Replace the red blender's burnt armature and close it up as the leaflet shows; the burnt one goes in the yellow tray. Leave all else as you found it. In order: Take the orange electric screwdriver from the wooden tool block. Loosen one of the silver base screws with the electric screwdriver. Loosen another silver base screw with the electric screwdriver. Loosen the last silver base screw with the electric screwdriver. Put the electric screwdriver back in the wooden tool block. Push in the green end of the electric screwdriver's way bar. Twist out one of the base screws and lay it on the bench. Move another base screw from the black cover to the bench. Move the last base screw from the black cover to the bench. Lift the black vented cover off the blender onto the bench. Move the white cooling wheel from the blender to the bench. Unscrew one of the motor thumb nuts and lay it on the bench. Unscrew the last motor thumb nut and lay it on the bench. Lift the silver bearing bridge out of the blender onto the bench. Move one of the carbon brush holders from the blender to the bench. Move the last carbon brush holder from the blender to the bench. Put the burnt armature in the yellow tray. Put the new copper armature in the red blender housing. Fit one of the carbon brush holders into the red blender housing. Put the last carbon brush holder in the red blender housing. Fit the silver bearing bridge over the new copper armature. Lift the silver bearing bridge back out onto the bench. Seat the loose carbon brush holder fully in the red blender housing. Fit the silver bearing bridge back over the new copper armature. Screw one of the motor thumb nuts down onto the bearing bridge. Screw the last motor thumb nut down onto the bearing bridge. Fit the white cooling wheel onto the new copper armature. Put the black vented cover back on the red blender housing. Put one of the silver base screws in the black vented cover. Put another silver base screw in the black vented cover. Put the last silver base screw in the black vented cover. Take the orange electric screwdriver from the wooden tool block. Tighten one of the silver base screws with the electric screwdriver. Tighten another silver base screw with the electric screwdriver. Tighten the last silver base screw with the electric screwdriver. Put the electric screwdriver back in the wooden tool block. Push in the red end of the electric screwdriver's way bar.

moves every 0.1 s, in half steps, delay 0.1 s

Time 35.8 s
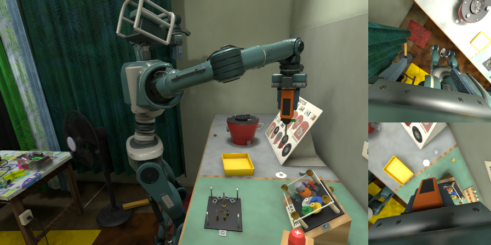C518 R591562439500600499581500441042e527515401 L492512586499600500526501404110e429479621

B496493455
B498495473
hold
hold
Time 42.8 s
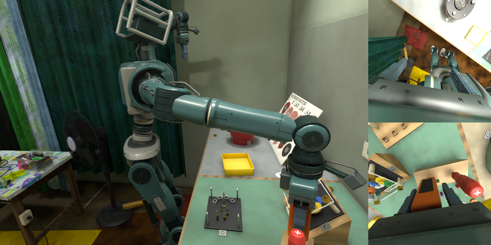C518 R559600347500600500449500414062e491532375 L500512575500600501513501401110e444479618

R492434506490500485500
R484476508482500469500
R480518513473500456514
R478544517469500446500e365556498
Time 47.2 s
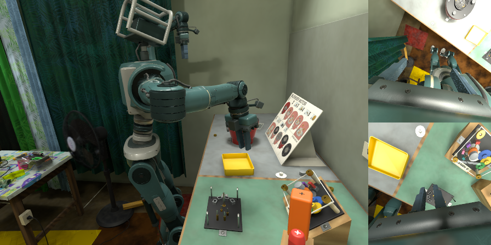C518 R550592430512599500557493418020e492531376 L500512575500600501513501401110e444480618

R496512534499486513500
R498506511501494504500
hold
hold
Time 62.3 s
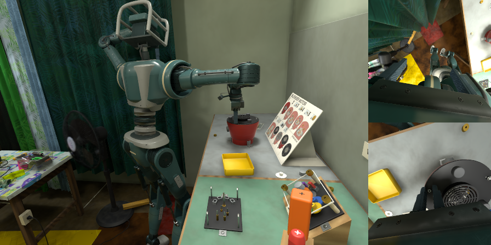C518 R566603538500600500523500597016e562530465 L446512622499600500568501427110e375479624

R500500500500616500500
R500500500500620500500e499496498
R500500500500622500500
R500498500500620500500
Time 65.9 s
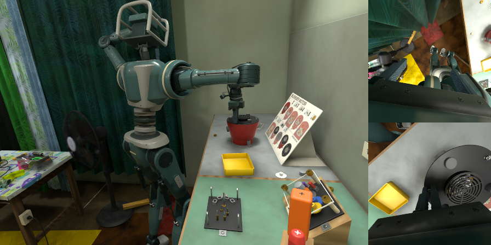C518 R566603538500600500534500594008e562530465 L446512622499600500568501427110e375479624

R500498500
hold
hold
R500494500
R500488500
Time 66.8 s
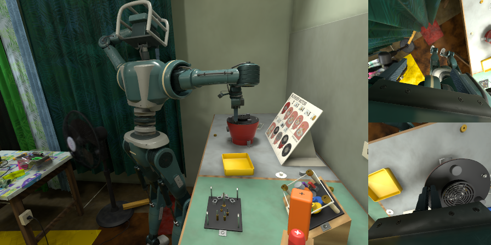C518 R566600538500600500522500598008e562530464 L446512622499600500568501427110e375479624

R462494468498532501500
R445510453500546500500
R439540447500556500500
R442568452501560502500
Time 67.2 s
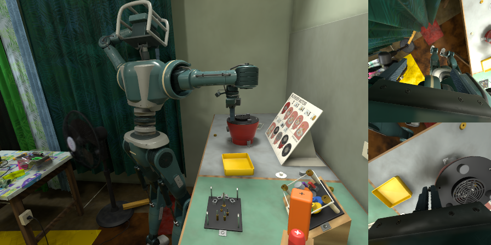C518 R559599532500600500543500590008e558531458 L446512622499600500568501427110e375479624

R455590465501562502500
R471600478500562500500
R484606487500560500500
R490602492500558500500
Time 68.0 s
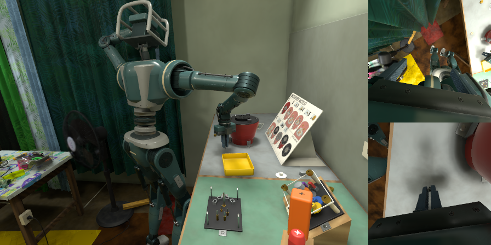C518 R548634523500600500594500534008e559539460 L446512622499600500568501427110e375479624

R500514500500502500500
hold
R500504500
hold
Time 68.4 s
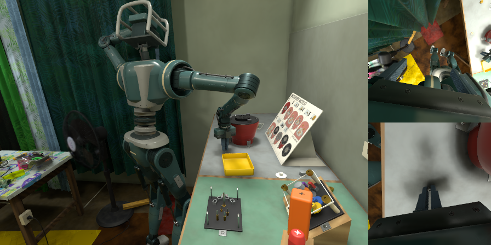C518 R548637522501600500595499530008e560540462 L446512622499600500568501427110e375479624

R500500500
hold
hold
hold
R500500500500500500512
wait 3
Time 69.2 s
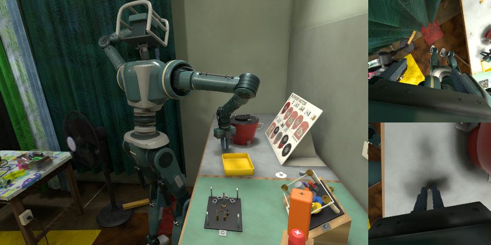C518 R548637522500600500595500530018e560540461 L446512622499600500568501427110e375479624

hold
hold
hold
hold
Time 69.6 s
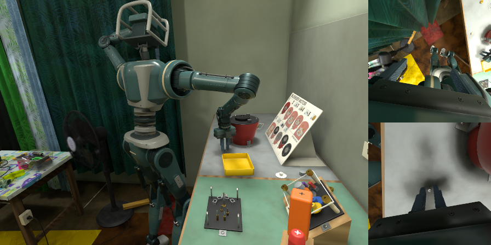C518 R548637522500600500595500530020e560540461 L446512622499600500568501427110e375479624

R500480500500502500500
R503456501500506500500
R507428503500514500500
R508412504500520500500
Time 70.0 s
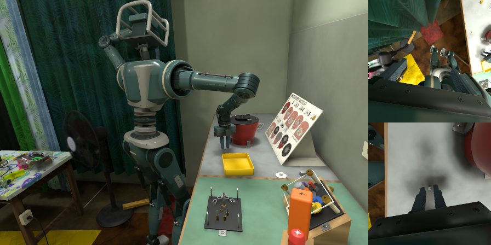C518 R548633523500600500596499528020e559539459 L446512622499600500568501427110e375479624

R514402507498522501500
R523402509498524501500
R535406517500524500500
R547414524500526500500
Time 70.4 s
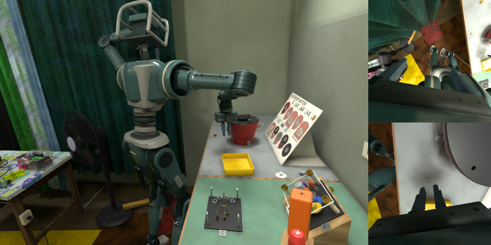C518 R551613524500600500599500513020e554535453 L446512622499600500568501427110e375479624

R563426533498526501500
R574442540498524501500
R585460545500524500500e531482547
R589474547500524500500e531482551
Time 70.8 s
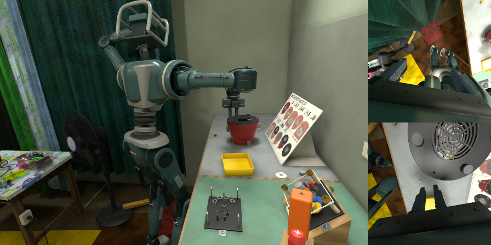C518 R563597530499600500600501495020e557533456 L446512622499600500568501427110e375479624

R591486548500524500500e532484560
R592496549500524500500
R592500549501524497500
R589506547501524497500
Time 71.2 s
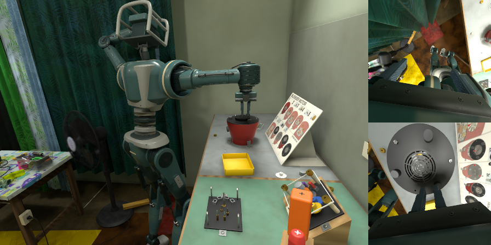C518 R582594540499600500597501477020e564530468 L446512622500600500568501427110e375480624

R569516536500520500500
R548522526500516500500
R526518514
hold
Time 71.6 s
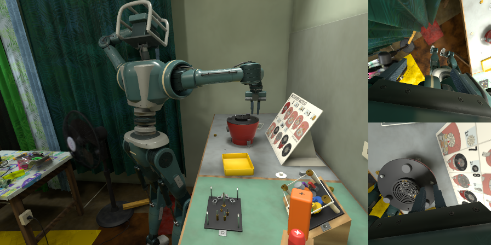C518 R598597548499600500592501462020e569530481 L446512622499600500568501427110e375479624

hold
hold
R499516496
R501530494501500497500
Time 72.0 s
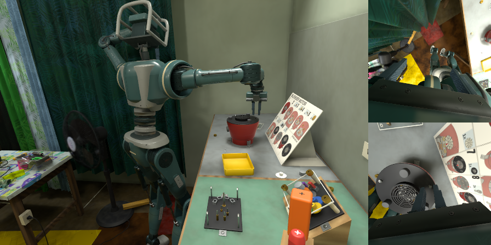C518 R598597549499600500592501462020e568530481 L446512622499600500568501427110e375479624

R501530494
R501520497
R499512498
hold
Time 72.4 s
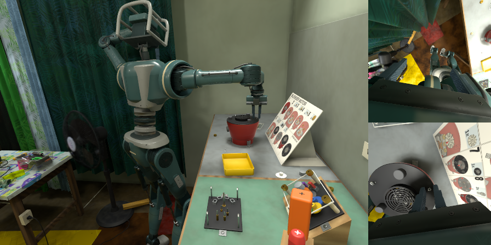C518 R599602548501600500592500462020e568532480 L446512622499600500568501427110e375479624

hold
R500500500500502500480
hold
R500500500500500500500
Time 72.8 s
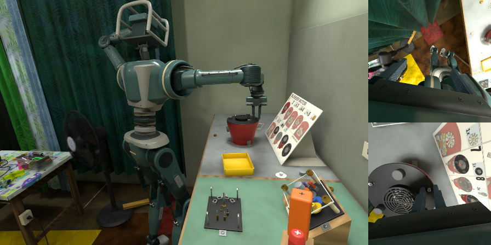C518 R598603548501600500592500461015e568532480 L446512622499600500568501427110e375479624

hold
hold
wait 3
R500496500500484500500
R500490500500468500500
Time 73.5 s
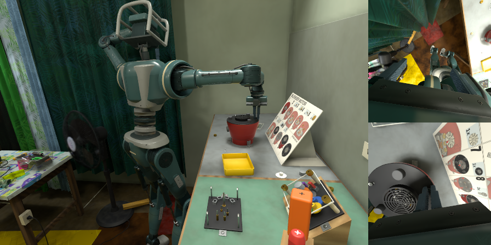C518 R598603548501600500592500462008e568532480 L446512622499600500568501427110e375479624

R501488502500462500500
R501488502500462500500
R499488503500466500500e501490504
R498486504500472500500
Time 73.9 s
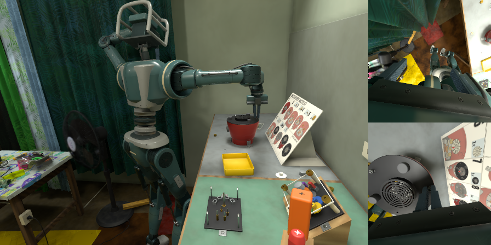C518 R599601548500600500599500486008e568532480 L446512622499600500568501427110e375479624

R499482517
R502480535500498500500
R503484565500506500500
R503492592500508500500
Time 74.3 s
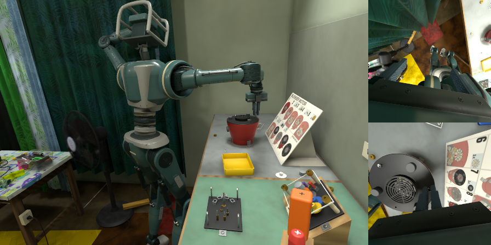C518 R599597551500600501600500498008e569530483 L446512622499600500568501427110e375480624

R502504609500510500500
R502520609500510500500
R502546594500510500500
R501574578500510500500
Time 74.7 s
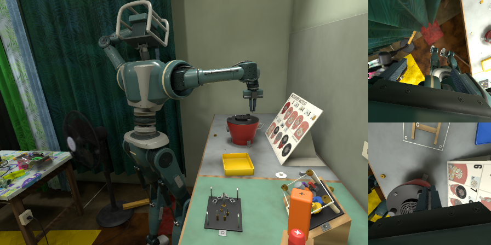C518 R599599575500600500600500490008e571532509 L446512622499600500568501427110e375480624

R503596558502510499500
R503606541502510499500
R503608522502510499500
R502604513501508497500
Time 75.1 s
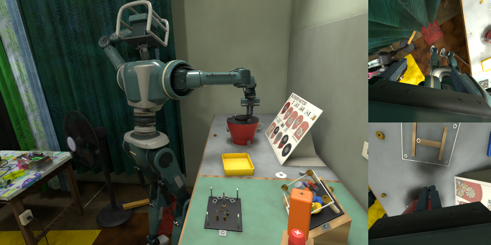C518 R600616585500600500599500484008e568541520 L446512622499600500568501427110e375480624

R502586506501508497500
R499564503
R502542499500504500500
R500530500
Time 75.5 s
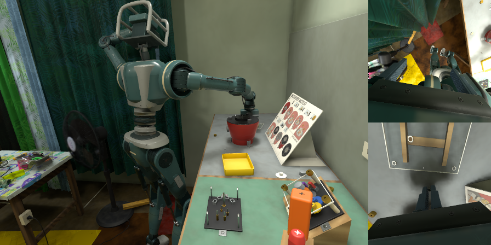C518 R600634587501600500598499479008e565551527 L446512622499600500568501427110e375480624

R500514500
R500506500
hold
hold
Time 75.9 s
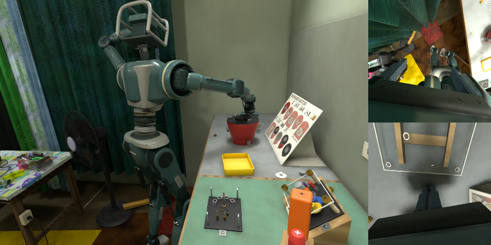C518 R600637587501600500597500478008e564553528 L446512622500600500568501427110e375480624

R500502500
hold
hold
hold
R500500500
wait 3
R500500500500500500512
hold
hold
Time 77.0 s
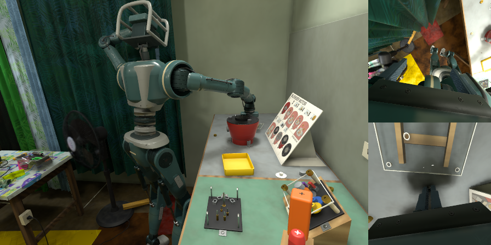C518 R600637587500600500598500478011e564553528 L446512622499600500568501427110e375480624

hold
hold
hold
hold
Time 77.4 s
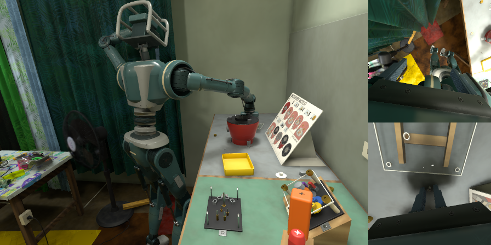C518 R600637587500600500598500478020e564553528 L446512622499600500568501427110e375480624

R500496500
R500478500
R499454498500502500500
R495424496500506500500
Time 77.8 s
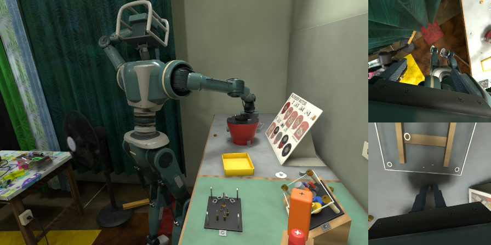C518 R600635587500600500598500478020e564552528 L446512622499600500568501427110e375480624

R490402492500508500500
R481392486500508500500
R470394479500510500500
R454404470500510500500
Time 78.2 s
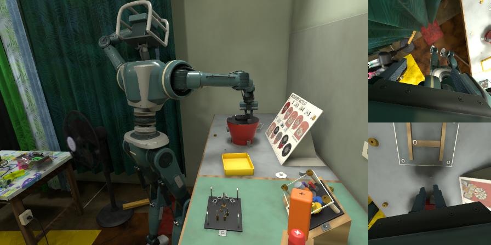C518 R598617586501600500596499473020e569541519 L446512622499600500568501427110e375480624

R439416461498510501500
R423436453499510503500
R416454450499510503500
R427482455498508501500
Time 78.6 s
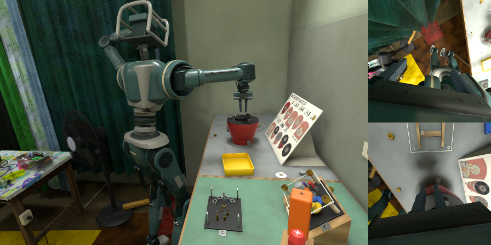C518 R583598577501600501594500465020e571531502 L446512622499600500568501427110e375480624

R444502465498506501500e499492462
R468510480
hold
hold
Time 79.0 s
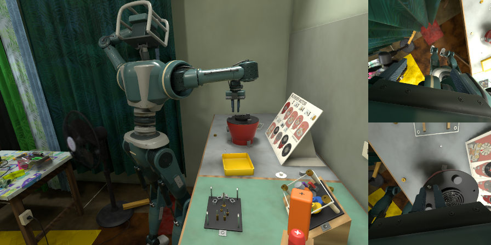C518 R574597571501600500593499462020e571530497 L446512622499600500568501427110e375480624

hold
hold
hold
R499522498
R498540497500500500480
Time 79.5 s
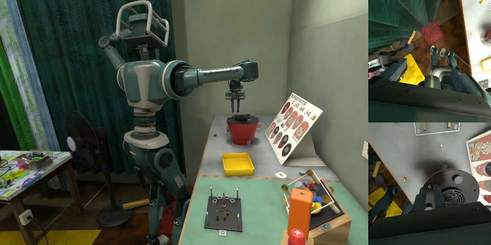C518 R574597571500600500593500462020e571530497 L446512622499600500568501427110e375480624

R499534498
hold
R500500500
hold
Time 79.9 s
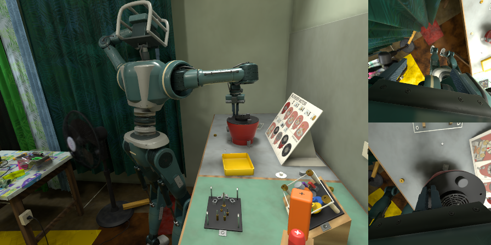C518 R573603571500600500593500462008e571532498 L446512622499600500568501427110e375480624

hold
R500496500500486500500
R500492500500470500500
R500488500500462500500
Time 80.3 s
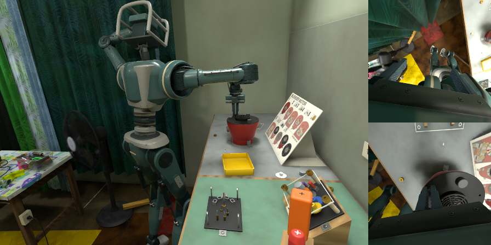C518 R573603571500600500595500468008e571532498 L446512622499600500568501427110e375480624

R500488500501462502500
R500488500501466502500
R501488502500472500500
R502478506
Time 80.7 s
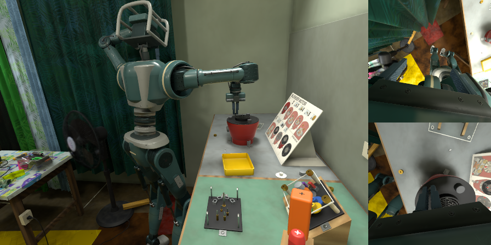C518 R573600571500600500600500494008e571531497 L446512622499600500568501427110e375480624

R503474515
R508494541500506500500
R511526564500510500500
R512556576500512500500e495518580
